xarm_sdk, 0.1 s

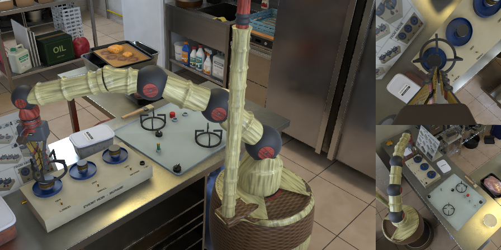R 464 669 1084, 0 -1 -100, -60 -80 1, 5. Camera -733 832 1960, 70 -46 -54, -55 -84 1
arm.set_servo_cartesian([464.1, 668.7, 1084.1, 179.5, -0.2, -36.8])
arm.set_gripper_position(35)

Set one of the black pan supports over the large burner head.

arm.set_servo_cartesian([462.5, 693.1, 1065.5, 180.2, -0.1, -36.8])
arm.set_gripper_position(3)
